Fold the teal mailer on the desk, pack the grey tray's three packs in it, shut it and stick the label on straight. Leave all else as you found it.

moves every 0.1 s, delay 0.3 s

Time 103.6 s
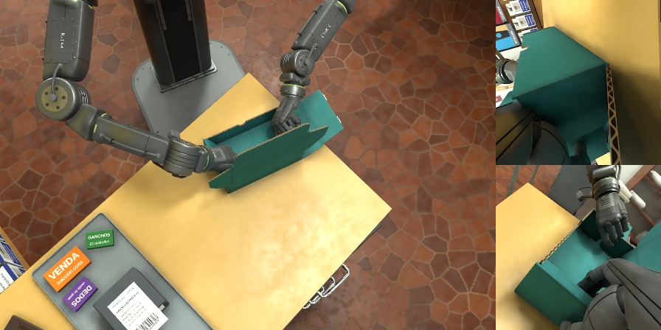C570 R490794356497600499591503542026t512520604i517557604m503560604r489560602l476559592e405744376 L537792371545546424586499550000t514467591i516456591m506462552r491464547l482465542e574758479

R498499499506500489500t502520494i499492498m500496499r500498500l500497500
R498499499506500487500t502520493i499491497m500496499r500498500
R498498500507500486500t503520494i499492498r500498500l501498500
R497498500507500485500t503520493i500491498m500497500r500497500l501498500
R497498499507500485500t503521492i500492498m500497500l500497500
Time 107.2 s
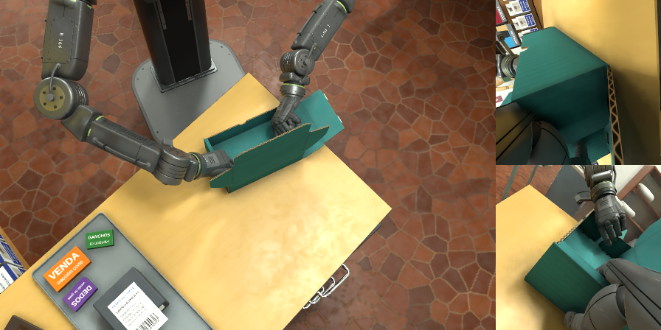C570 R488798355506600503590493542006t512531603i518549603m504550603r489550601l477550592e402747378 L537792371545546423586500551000t514469592i516455591m506462553r491464547l482465542e574759479

Lt500505500m500500505r500501504l500501503
Lm500501504r500501506l500501505
Lm500501504
L502503500m500501504r500500504l501500503
L502498500r500500502
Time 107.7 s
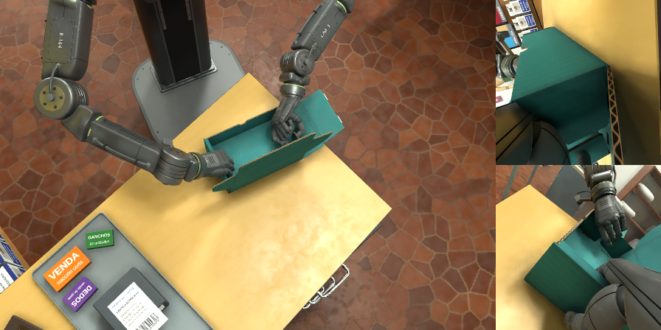C570 R488798355506600503590493542006t512531603i518549603m504550603r489550601l477550592e402747378 L537792371545546423586500550013t514479590i515444591m506462557r492465550l482466546e574759479

L502491500
L501483501l500500501
L499475502
L497470504
L496469506e510483500
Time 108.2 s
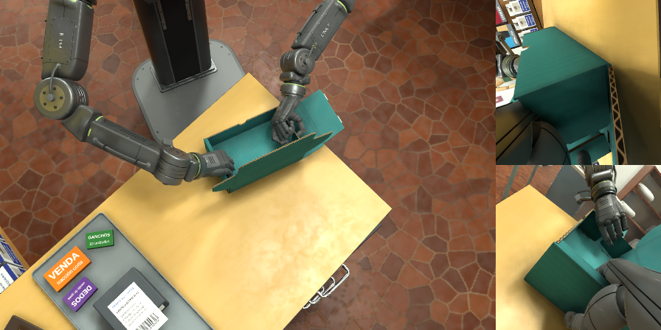C570 R488798355506600503590493542006t513530603i518548603m504550603r489550601l477550592e402747378 L537791371545545423586499550013t514479591i515443591m506463562r492466555l482467550e574758480

L497477505
hold
hold
hold
hold
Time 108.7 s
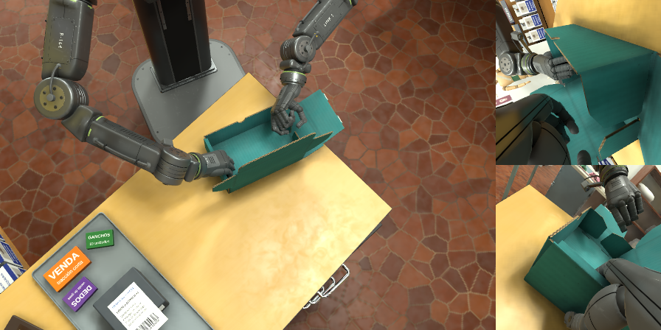C570 R488798355506600503590494542006t513530603i518548603m504550603r489550601l477550592e402747378 L536779373545543422587500550013t514479591i515443591m506463562r492466555l482467550e577753480

hold
L480498497505498504500t501497500i500502501
L459496493511496508500t501495500i500504501
L444495491515494511500i500505500
L439495490516494512500i500505500
L438495490517494512500t500498500i501505500
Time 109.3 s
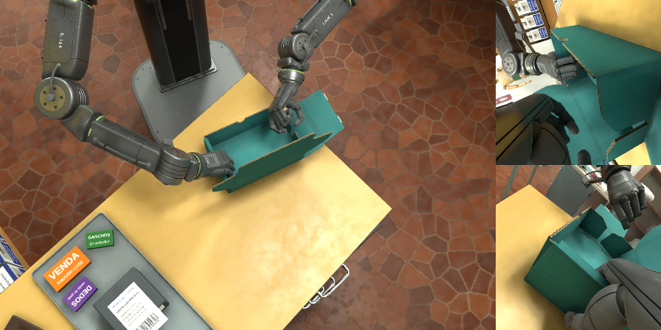C570 R488798355506600503590494542006t513530603i518548603m504550603r489550601l477550592e402747378 L533778373545546424586501551011t514478591i515444592m506463562r492466555l482467550e577753479

L438495490517494512500i501505500
L438494490517494512500t500498500i501505500
L439495490517494512500t500498500i501505500
L440496491516495512500t500496500i501505500e460495452
L445499491515495511500t500496499i500504499e468483455
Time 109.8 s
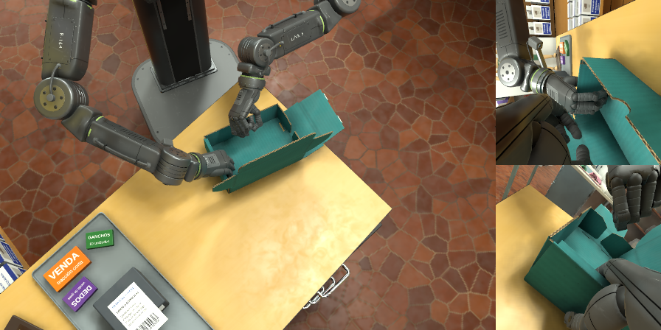C570 R488798355506600503590494542006t513530603i518548603m504550603r489550601l477550592e402747378 L507777370542570442580502559003t515473591i516452592m506463562r492466555l482467550e565759457

L462509494510496508500t500495499e482481469
L481517497t500496500e492490487
L494516499t500496500
L499509500501500501500t500496500
Lt500499499i500502499
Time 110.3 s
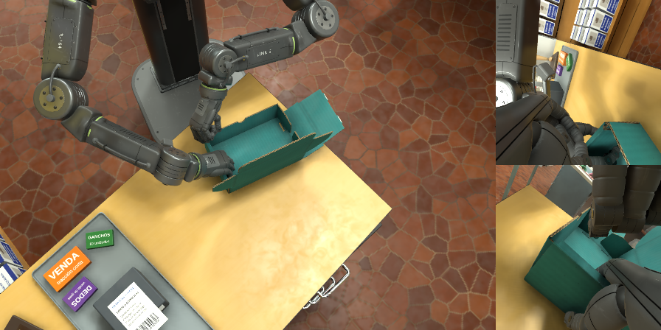C570 R488798355506600503590493543006t513531603i518549603m504550603r489550601l477550592e402747378 L484778367534586461575500566000t515468590i516457591m506463562r492466555l482467550e549756438

Lt500498498i501504498m500500498r500500498l500500498
Lm500500497
Lr500500497
L501502500m500500497l501500498
L502506500r500500498
L502509500r500499498l500499498
L502510500
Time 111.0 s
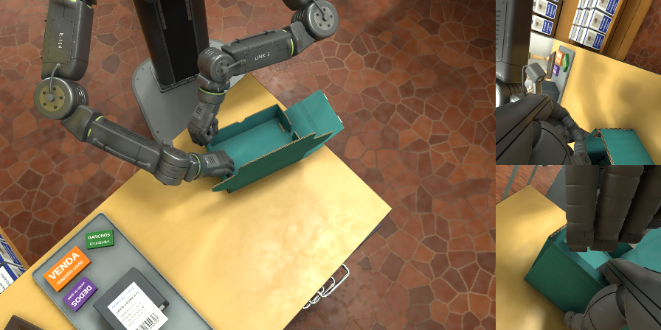C570 R488798355506600503590493542006t513531603i518549603m504550603r489550601l477550592e402747378 L483781367533587463575500566000t514467590i516458591m506463560r492466553l482467548e549755437

L501510500
L501512500i500502499
L501515500t500498499i500501500
L501517500
L501518500
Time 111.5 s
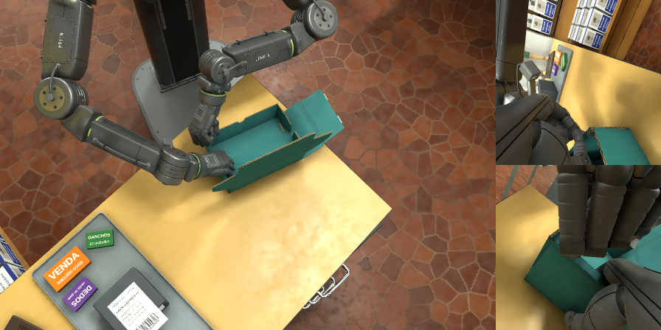C570 R488798355506600503590493542006t513531603i518549603m504550603r489550601l477550592e402747378 L484783367533586462575500566000t514467590i517458590m506463558r492465551l482466546e549757438

hold
hold
hold
hold
L500517501
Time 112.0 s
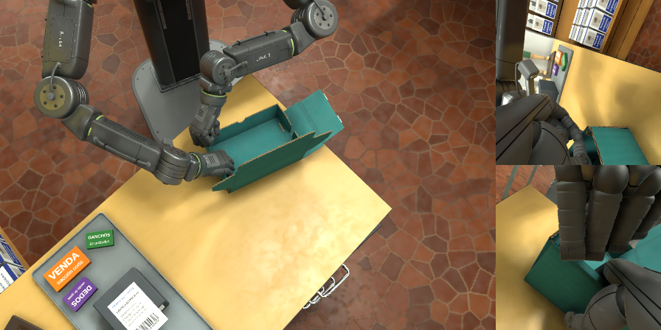C570 R488798355506600503590494542006t513530603i518548603m504550603r489550601l477550592e402747378 L484784367532586461575501566000t514467589i517458588m506463558r492465551l482466546e549757439

L500518501
L500519501
hold
hold
hold
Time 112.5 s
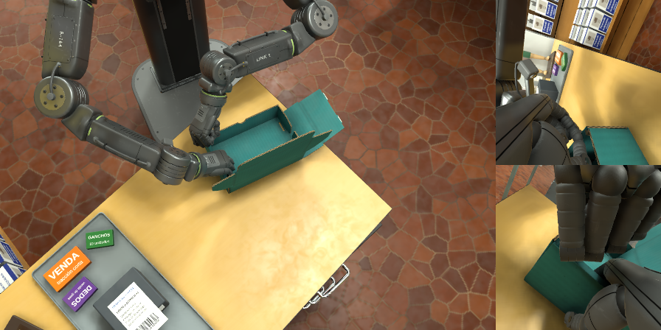C570 R488798355506600503590494542006t512530603i518548603m504550603r489550601l477550592e402747378 L484784367532587461575502566000t514468588i517458588m506463558r492465551l482466546e549757439

hold
hold
hold
hold
hold
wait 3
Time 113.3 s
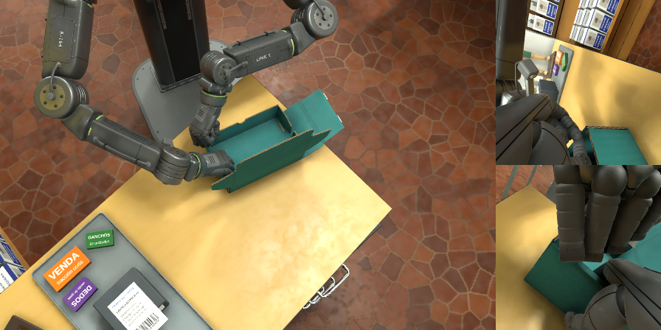C570 R488798355506600503590494542006t512530603i518548603m504550603r489550601l477550592e402747378 L484784367532587461575502566000t514467588i517458588m506463558r492465551l482466546e549758439

R500505500t501505498i500498500 L500509501
R500499500t500499500i500499500 L500498501
R500489500i500501500m500501500r500501500l500501500 L502483501
R500478500t500499500i500502500m500502500r500502500l500502500 L506469503501500500500e511478492
R500463502t500498500i500503500m500503500r500503500l500503500 L523465512502499504500e529471503
R501455504t500497500i500503500m500503500r500503500l500503500 L541472522504498508500e543475521
R505453505500503501500t500489501i500510501m500510501r500510500l500512500 L555481527506498511500
R512459506501506502500t500484501i500517502m500515502r500516501l500515500 L561485528507497513500
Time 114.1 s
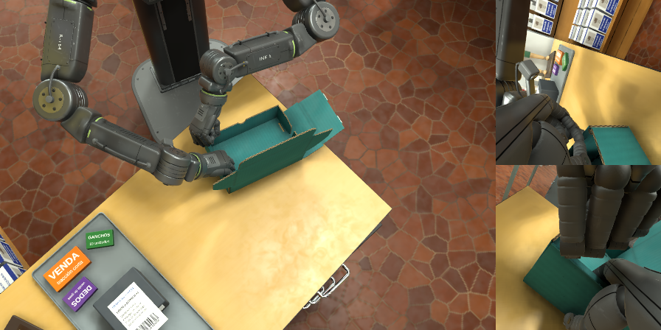C570 R488795355505600503590494543009t512528603i518549603m504551603r489551601l477551592e402745377 L485780366532587463575500566000t514467590i516458591m506463558r492465551l482466546e550755437

R522474510502511503500t500485501m500514502l500515500 L563487528508497513500
R530492514503515505500i500510501m500509501r500510500l500510499e520493495 L563487529508497514500
R532509515503516505500t500495500m500504500e523499497 L562489528507494515500e533489558
R528521514503514504500 L561490526507491516500
R518532510502509502500m500501500r500501500 L555492521506488516500
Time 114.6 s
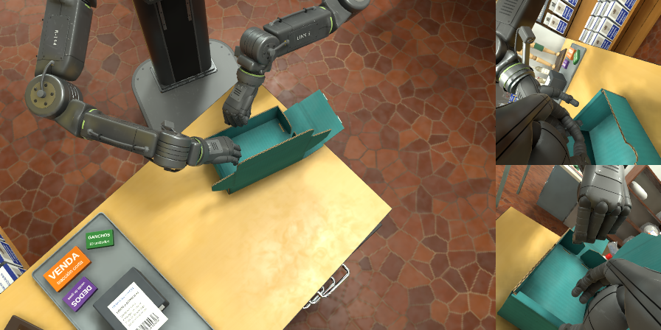C570 R490778356504600503592496539034t512516604i518563605m504563605r489563602l477565592e402738374 L503771375521593470573505568000t514467590i516458591m506463558r492465551l482466546e570747452

R508539505501505501500 L549495517505486516500
R501541502 L542497513504484516500
R499539501 L537499510504483516500
R499532501 L534499509504482516500
R499523501 L532500508504482515500
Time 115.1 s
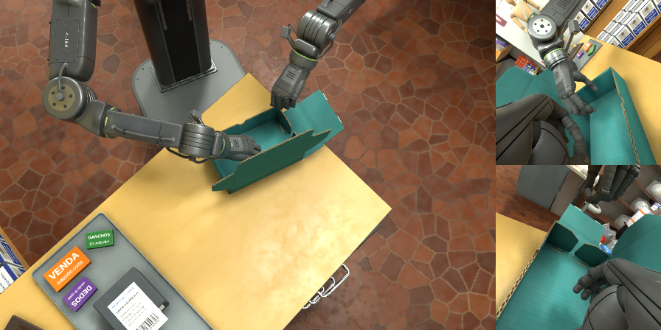C570 R502786361498600507598500520047t512509604i518569606m504569605r489570602l477572591e410741374 L530767387500598482561514578000t514467590i516458591m506463558r492465551l482466546e582742475

R499513501 L531501508503482515500
Ri499501500 L531501507503482515500
Rm500502501 L531501507503482515500t501498499
L532501506504482515500
Rm500503502 L531501507504482515500i500502499
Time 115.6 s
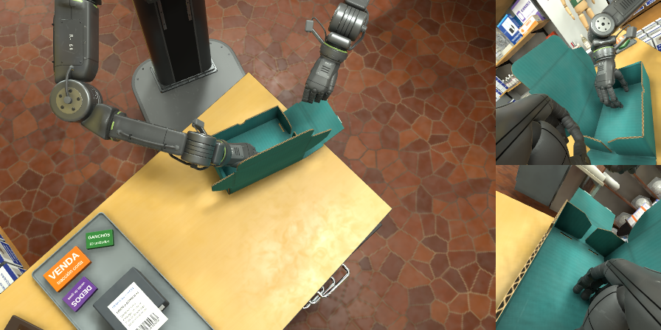C570 R502797361499600507598499519047t512509604i518569606m504568604r489570602l477572591e411746376 L544766391481597485534521592000t514467590i516458591m506463558r492465551l482466546e584738488

Rt501500501 L531501507503482515500t500497499i500503499
L530501507503482515500
Ri499502499 L530502507503482515500t500498499i500502499
Rt501500500m499504502 L530505507503482514500i501502499
Ri500501500 L528510506503484513500
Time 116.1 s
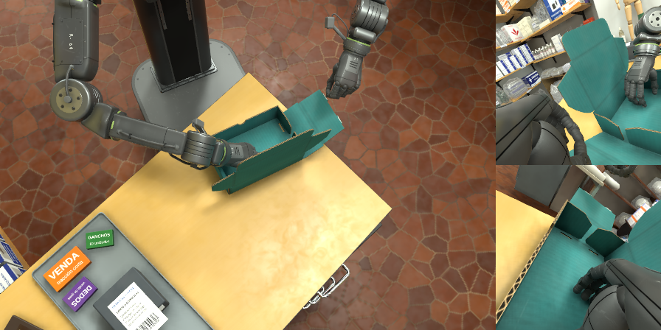C570 R502797362499600506598499519047t512509604i518569606m504568604r489570602l477572591e411746376 L557767393464591482503520598000t514467590i516458591m506463558r492465551l482466546e585735497

Rm499505503 L519508504503489509500
Ri501499500 L509505502
Rt502500500m499506503
Ri500499500 L500500500500499500500
Rt502501500m499507503
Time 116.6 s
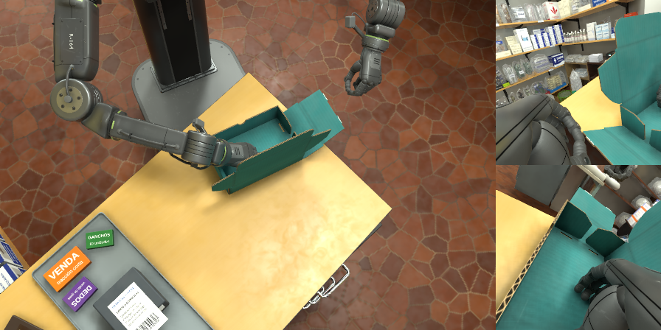C570 R502797362499600506598500519048t512508604i517571605m504568604r489570602l477572591e411746376 L569769396451584476476514596000t514467590i517458591m506463558r492465551l482466546e585732503

hold
Rm499508503
hold
Rm499509503
Rt502501501 L498500499
hold
Rm498510503
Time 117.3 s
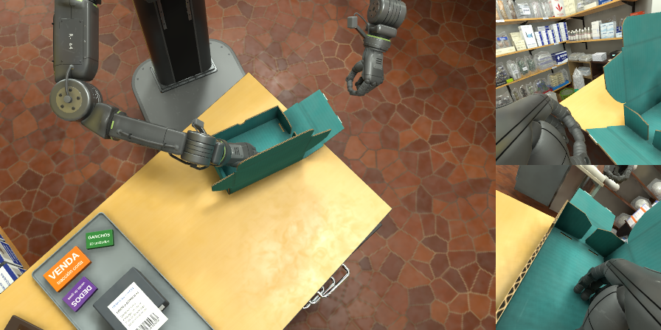C570 R502797361500600506598499519048t512509604i517570605m504568604r489570602l477572591e411746376 L570769396450583475474513596000t514467590i517458591m506463558r492465551l482466546e585732504

L499500499
Rm498510503
R498510500
Rm498511503
Rt503500500 Lt501499500i500501500
Lt501505507i498491509m499501510r500500502l501501501
Lt497521514i498472515m498494528r500502521l502504511
Rt503499500m498512503 Lt498536513i500459512m498465545r498481546l501497532
Lt498534507i502463503m498452537r497450548l496470543
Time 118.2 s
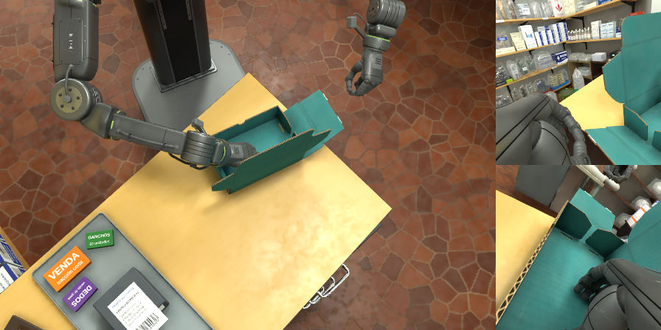C570 R502797361500600506598499520047t512509605i517570605m503569605r489570602l477572591e411746376 L570769396450583475474513596000t514467590i517458592m506463558r492465551l482466546e585732503

Lt501522501i503479498m498459519r497447531l492444529
Rt503499500m498513503 Lt500512498i502492498m501479503r500460507l495450509
Lt500507499m501488500l497474497
Lm501492500r501493499l500492496
Rm498514503 Ll500496498
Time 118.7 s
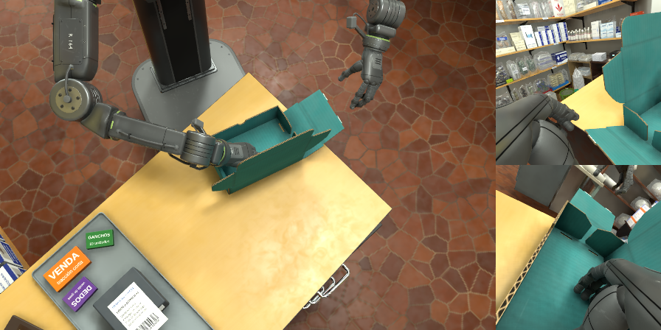C570 R502797361500600506598499520047t512509605i517570605m503569605r489570602l477572591e411746376 L570769396450583475474513596076t513505605i517414605m503420606r489421604l478430592e585732503

L500501499t500494501i500502500m500502499r500502500l499499500
L500509499t500488501i500508501m500509500r500509500l500505503
L499520499t500484501i500512501m500512500r500511500l500507504
Rt502499500m498515503 L499528499t500487500m500512500r500511500l500509504
L499530499t500495500m500511500r500511500l500510503
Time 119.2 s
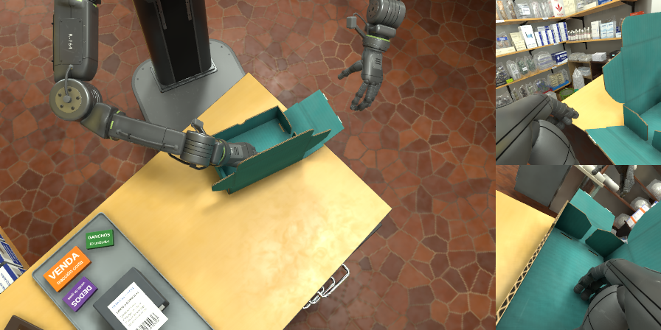C570 R502797361500600506598498520048t513509604i517570605m503569605r489570602l477572591e411746376 L570769396450583475474513596081t513509603i518412605m503411605r490411603l477414586e585732503

L498529499t500496500i500506499m500505500r500504500l500505501
L497526498i500502499m500504500r500504500l500504500
Rm498516502 L495524497i500503500m500502500r500503500l500500499
Rt501499500 L494522496t500496500m500501500l499499499
L494521496t500487499i500506500m500503500l499497499
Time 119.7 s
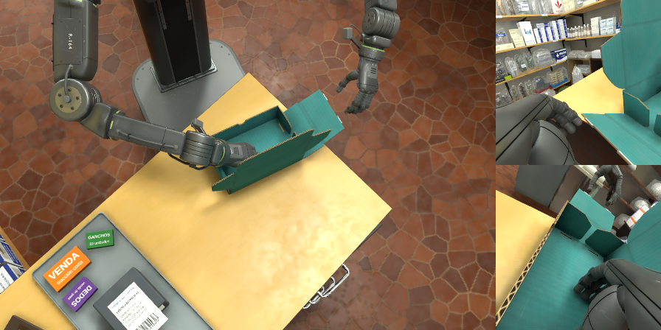C570 R502797361501600506598498519048t513509604i517570605m503569605r489570602l477572591e410747376 L569780396450583475474513596053t513493604i518427606m504428605r490427603l477429593e584736502

L493520497t500499500i500501500m500501500e499506494
Rm498516502 L496514498t500503500i500501500l500498499e499504496
L498508498l499497499e500502498
Rm498517502
Rt500498500
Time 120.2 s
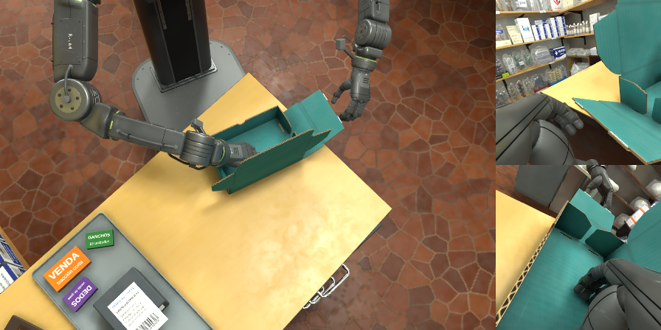C570 R502797361501600506598498519048t513509604i517570605m503569605r489570602l477572591e410747376 L567790395450583475474513596043t513486604i518431606m504431605r490430603l477431593e583741500

Ll499497498
L500500500l500497498
L497500498
L489501495500499500500
L485498493499501499500
Rt500498501 L485492493497507496500
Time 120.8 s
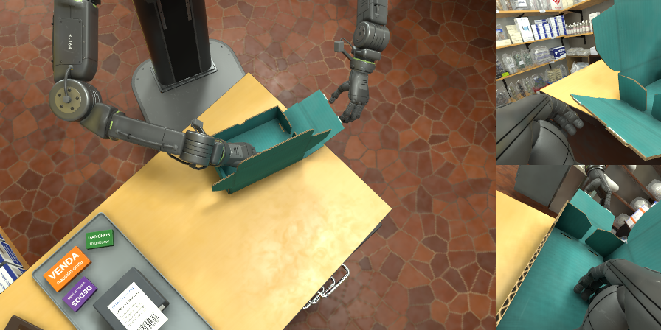C570 R502797361501600506598498519048t513509604i517570605m503569605r489570602l477572591e410747376 L566791395450583475474513596048t513491604i518430606m504431605r490430603l477431593e583741500

L489486494494513493500
Rm498518502 L492483495493517491500
L493483495492519491500
Rt499497500 L493485494492519492500
Rt500502500i500498500m500503501 L493487494491520492500
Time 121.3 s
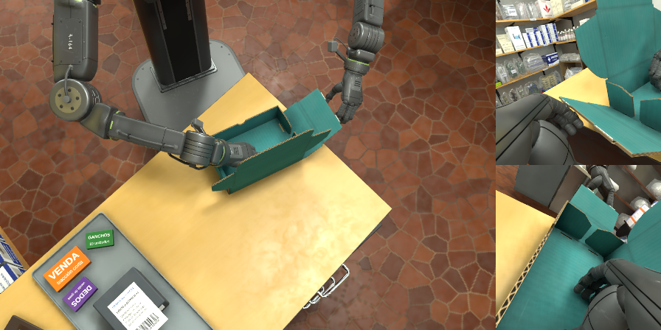C570 R502797361500600506598499519048t513509605i517570605m503571605r489570602l477572591e410747376 L561788392453585476484518597048t513491604i518430606m504431605r490430603l478431593e583742498

Rt500509499i500495500m500495500 L494489494491520492500
Rt500515498i500492499m500492499 L494490494491520492500
L493490493492520493500
Rt500516498m500491500 L492490492492520493500i500500499
Rt500509499i500501500 L491490492491520494500
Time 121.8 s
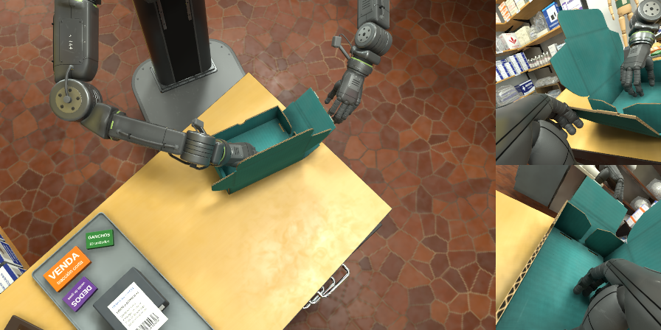C570 R502797361500600506598499519050t513508605i517567605m503575605r489570602l477572591e411747376 L559782390457588478515531594048t513491604i518430606m504431605r490430603l478431593e582744495

Rt500503500i500503501m500494501 L489491491491519495500
Rt500499500i500504501m500496501 L488492490490519496500
Rt500497501i500504501 L487493489490520496500
Rt500496501 L486493489490520497500
Rt500495501i500505500m500499501 L483494488489519498500i500499501
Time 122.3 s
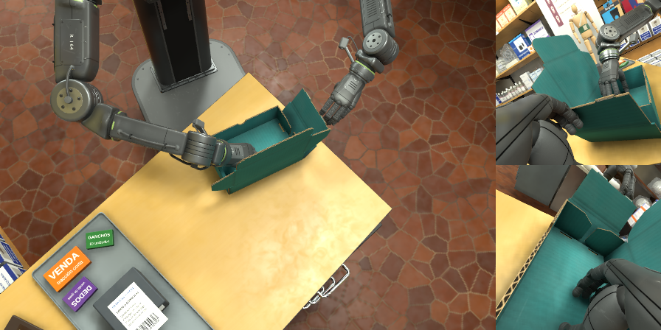C570 R502797361499600506598499519037t513517604i517563605m503570604r489570602l477572591e411746376 L555778387458589479544540581048t513491604i518431605m504431605r490430603l478431593e580749488

Rt500494501 L478496485488518500500e490509473
L473498484487516502500m500499500
L469501484487514504500
Rt500493501 L468504488488510505500
L469508494489505505500
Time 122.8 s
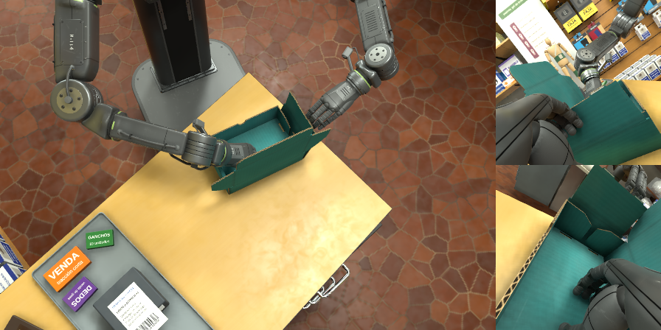C570 R502797361499600506598499519039t513517604i517567605m503570604r489570602l477572591e411746376 L548776382454586477565550557048t513491604i518430606m503431605r490430603l478431593e577753477

Ri500501501 L472513498491501505500
L477515497494499503500
L483515494498499499500
L489512494504500492500i501497500
Rm500500501 L492509495508500486500
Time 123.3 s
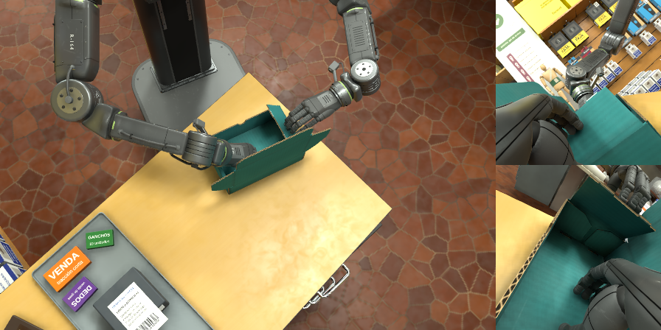C570 R503797361499600506598500519039t513516604i517568605m503569604r489570602l477572591e411746376 L536778378446578468566563541048t513491604i517432606m503430605r490430603l478431593e571760472

Ri500502500 L494507496511500483500
L495506497512500481500i500500499l499497499
L495506496512499481500i500501500l499497499e509479485
L495506497512499481500l499497499
L495506497512500481500
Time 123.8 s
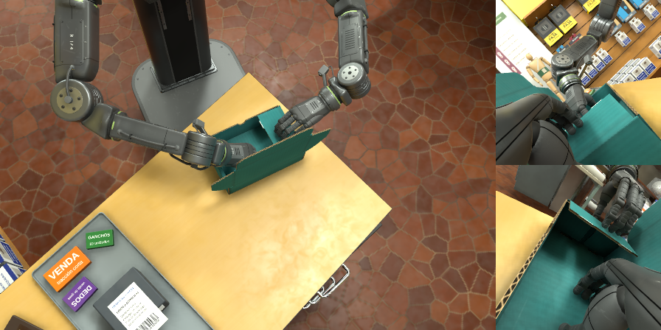C570 R503797361500600506598499519039t513517604i517568606m503569604r489570602l477572591e411746376 L532783377458587474574549545049t513491604i518429605m503430605r490430603l478431593e570760470

L495506497512500481500
L495507496512500481500
L495508496511500482500
L496511497511500482500
L497512498509500485500
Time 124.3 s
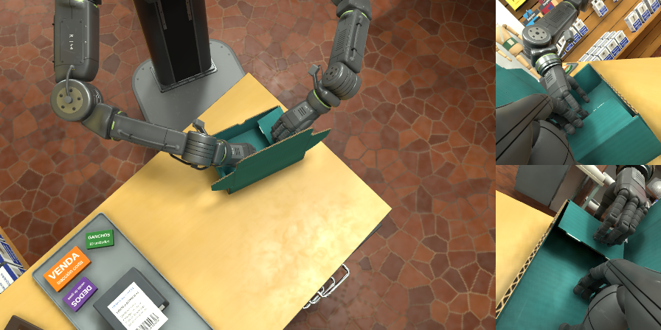C570 R503797361500600506598499519039t513517604i517568605m503570604r489570602l477572591e411746376 L531786376484598491584518552049t513491604i518430605m503430605r490430603l478431593e573752463

Lm500500501
L499504499
hold
Lm500501500
hold
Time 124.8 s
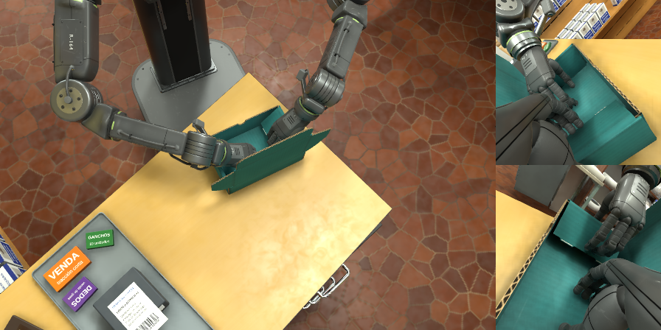C570 R502797361500600506598499519039t513517604i517568605m503570604r489570602l477572591e411746376 L530790375505600503585494552049t513491604i518430605m503429605r490430603l478431593e571748455

Lt500498500i500502500r500502500l499495498
L500504501501503500500t500495500i500505500r500505500l499501498
L500508503500507500500l499505499
L501510504500507500500t500499500i500501500r500504500l500505499
L503510503499504501500t500493499i500503499m500502499r500502499
L503507502499501502500
L503505502499500502500t500492500i500504500m500503500r500501500l500501500
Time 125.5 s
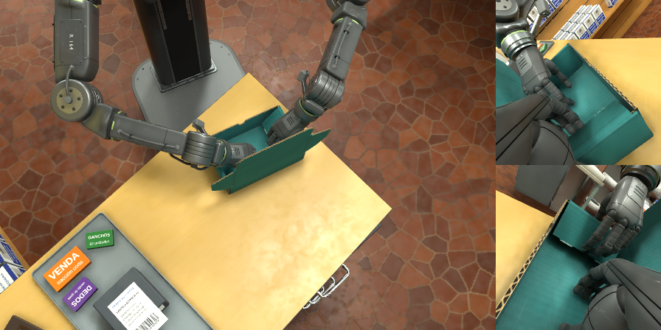C570 R502797361500600506598499519039t513517604i517568605m503570604r489570602l477572591e411746376 L531791376506600503587494550046t513490605i518433606m503430606r490433603l477433593e570748454

L502504501t500494500i500505500m500503500l500502500
Lm500503500
Lt501495499i500506499m500504499r500502500l500503500
Lt501493499i500507500m500504500l500503500
Lt501492498i500507499
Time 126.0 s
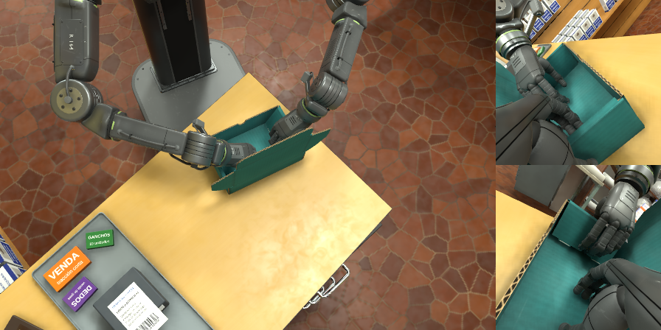C570 R502797361500600506598499519039t513517604i517568605m503570604r489570602l477572591e411746376 L532794377503600501588496547037t513483604i518435605m503433605r490435602l477436592e571749456

L499500500t500490498i500507499m500503500r500502500l500502500
Lt501488498i499507499m500503500l500502500
L499500500500500501500t501487498i499507499m500503500r500502500
L500500500498500503500t501486497i500507499m500503499r500502500l500502500
L501499501497500506500t501484496i500508498m500504499r500502499l500502500
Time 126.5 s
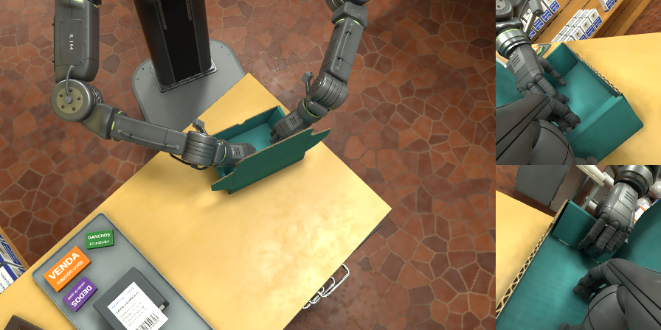C570 R502797361500600506598499519039t513517604i517568605m503570604r489570602l477572591e411746376 L532794377504600502588496547030t513481604i518439605m503438605r490438602l477440592e571749456

L502499501495500509500t502483495i500508498m500504499r500502499l500503500
L503499501494500511500t502482495i500508498r500502500
L503499501493500513500t502482495i500508499m500503500
L503499502493500513500t502482494i500509498m500504499
L504499502492500514500t502481494i499512497m500505499r500502500l500502500
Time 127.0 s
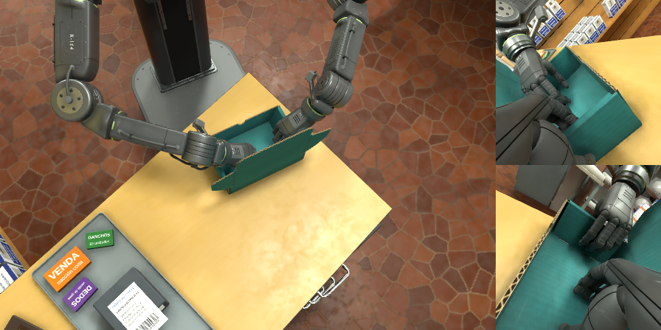C570 R503797361499600506598499519039t513517604i517568605m503569604r489570602l477572591e411746376 L533794377496600498588505547022t513477604i518443604m503442604r490441601l477443592e571751458

L504498502492500514500t502480493i499513496m500506498r500503499
L503498502493500514500t502480493i499514496m500507498
L503498502494500512500t502479492i500515495r500503499l501503499e499506508
L503497501496500508500t503477491i500515495m500508497l501504499
L502497501497500505500t503476491i499516495
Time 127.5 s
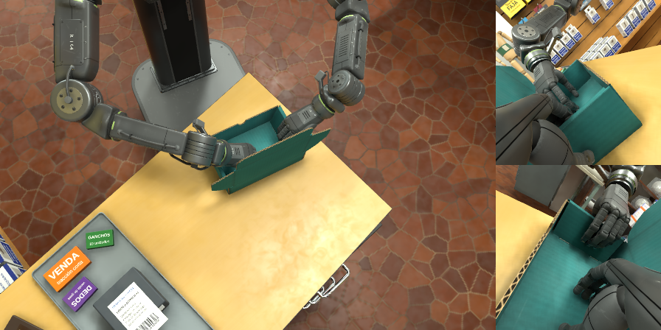C570 R503797361500600506598499519039t513517604i517568605m503570604r489570602l477572591e411746376 L534793378476596487585527545018t513474603i517444605m503443605r490442602l477444592e571755464

Lt503475490i499517494m501509497l500504499
hold
Lt504474489i499518494
Lt504473487i499518493m500510496
hold
